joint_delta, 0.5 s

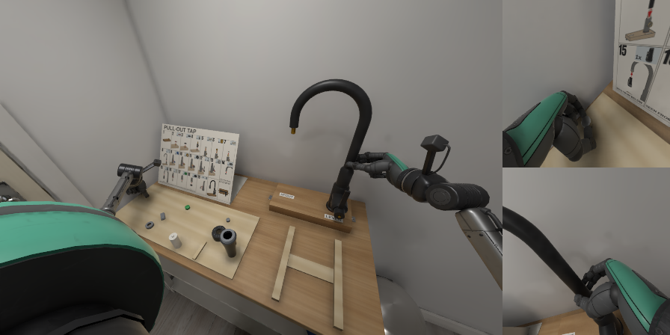R joints 44 19 -32 92 46 -43 66, 628 23 1034, 15 90 -40, 99 -16 1, 19, tips 23 31 123, 22 66 125, 6 64 125, -10 43 56, -22 42 51. L joints 7 49 33 58 13 -63 45, 309 799 797, 0 0 -100, -10 -100 0, 8, tips 18 -31 106, 18 -63 108, 6 -44 64, -10 -41 57, -22 -42 52. Torso joints 270. Base. Head 32 31. Camera 118 48 1340, 67 46 -59, 53 -84 -5

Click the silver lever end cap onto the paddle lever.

R502497499496499498504485t504535482i498481493m500484493r500500500l500500500 L493507512525506473494492t500497499i501506498m500499499r500498499l500500500 B500500500
